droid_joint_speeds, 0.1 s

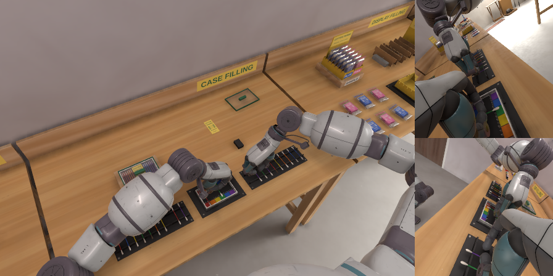R joints 125 78 -93 109 121 -67 -61, 610 -360 31, -3 0 -100, 10 99 0, 0, tips 24 44 133, 27 73 135, 9 55 93. L joints 109 21 -74 105 81 -66 -7, 629 -191 27, -1 0 -100, -5 100 0, 0, tips 24 -50 133, 28 -66 135, 9 -55 83. Torso joints 281. Base. Camera 200 159 1025, 51 -35 -79, -53 -85 3

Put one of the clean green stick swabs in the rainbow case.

[-0.09, -0.02, -0.02, -0.01, -0.03, 0.09, -0.05, 1.00, 0.000, 0.000, 0.000, 0.000, 0.000, 0.000, 0.000, 0.000, 0.000, -0.04, 0.00, -0.01, -0.03, 0.04, -0.02, -0.01, 1.00, 0.000, 0.000, 0.000, 0.000, 0.000, 0.000, 0.000, 0.000, 0.000, 0.000, 0.000, 0.000, 0.00]
